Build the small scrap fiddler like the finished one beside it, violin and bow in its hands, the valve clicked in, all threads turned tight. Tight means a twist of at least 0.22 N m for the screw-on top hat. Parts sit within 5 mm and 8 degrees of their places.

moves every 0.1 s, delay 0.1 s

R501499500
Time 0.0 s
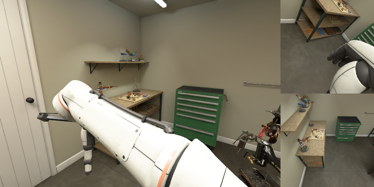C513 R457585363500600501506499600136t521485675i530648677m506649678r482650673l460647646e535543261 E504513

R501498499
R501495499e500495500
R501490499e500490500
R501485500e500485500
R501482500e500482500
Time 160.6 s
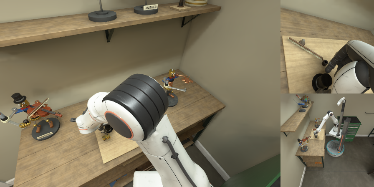C545 R445688364498600500530501595031t521530677i522602678m509562606r486557593l470555584e498547290 E500545

hold
hold
Rt500502500i499499500
Rt500505500i499495500
hold
Rt500505500i500494500
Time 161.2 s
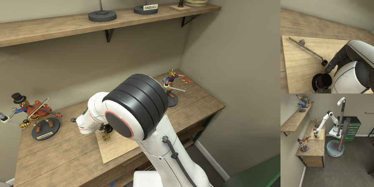C545 R446688364498600500530501595026t521533677i521600678m509562606r486557593l470555584e498547291 E500545

Rt500504500i500494500
Rt500504500i500494500
Rt500504500i500494500
Rt500504500i500494500
Rt500501499i500497499
Rt500507498i501492497m500500497r500500498l500501499
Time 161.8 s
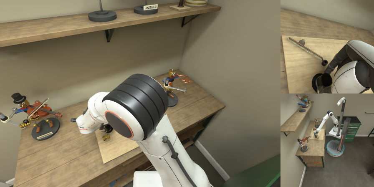C545 R446688364498600500530501595017t521538677i521593679m509562606r486557593l470555584e498547291 E500545

Rt501513497i502487496m500499495r500500496l501500496
Rt501516496i502486496r500500496l501501496
Rm500500495r500500496l501501496
R501496500m500500495r500500496l501501496
R501492500r500500496
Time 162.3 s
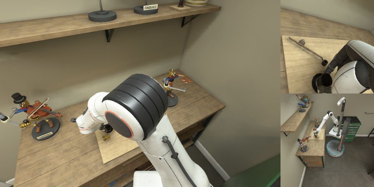C545 R446688364498600500530501595015t521539676i522591678m509561600r486557589l470556580e498547291 E500545

R501487499m500500496r500501496l500501497
R501484499m500500496r499501496l500501497
R500479500
R501476500m500500496r499501497l500501497
R501482499
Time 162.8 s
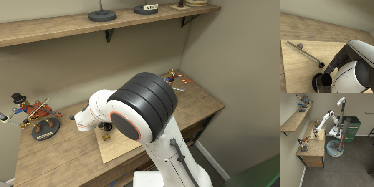C545 R446681364498600500530500595015t521539676i522591678m509562594r486558583l470558575e502544288 E500545

R501492499t502514497m500501497r500502498l500501498
hold
Rm500502498r500502499
hold
R506497503500498500500
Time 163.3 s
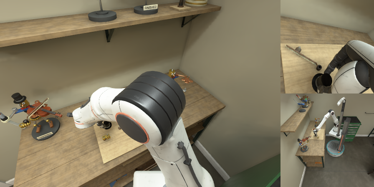C545 R446677364498600500530500595016t522539676i522591678m510563590r486560580l469559572e504543286 E500545

R511493508500496500500
R519487515500495500500
R525481521500493501500
R532476529500491500500
R537471535500490500500
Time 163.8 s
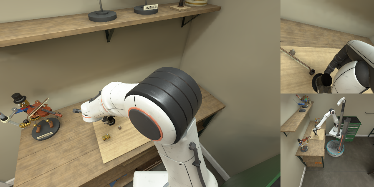C545 R453672370498600500522501598017t522539676i522591678m510564589r486560580l469559572e511540286 E500545

R539467538501490500500
R538466538501490500500
R537466538501490500500
R536467538501491500500
R536468537501491500500
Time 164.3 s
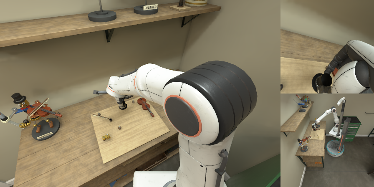C545 R473655391498600499503501600017t522539676i522591678m510564589r486560580l469559572e525536284 E500545

R535468536501491500500
R534469534501492499500
R534469533501492499500
R534471532501491500500
R536470532501490500500
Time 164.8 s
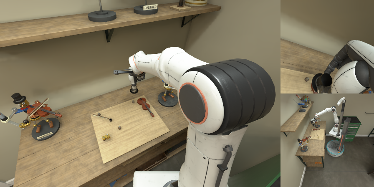C545 R492638410499600500486500599017t522539676i522591678m510564589r486560580l469559572e531536287 E500545

R538470531500489500500
R541468531501487500500
R543469530501485500500
R547469527501482499500
R550471522500480499500
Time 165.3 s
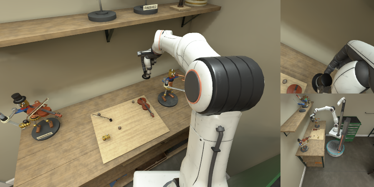C545 R513622428499600500464500593017t522539676i522591678m510564589r486560580l469559572e537539298 E500545

R552475516500478500500
R554479511500475500500
R554490508500475500500
R553501507500477500500
R545510505499481500500
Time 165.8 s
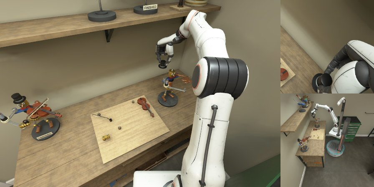C545 R541610437501600500428500570017t522539676i522591678m510564589r486560580l469559572e549551316 E500545

R534513503499486500500
R520511500499492499500
R508505499499497499500
hold
hold
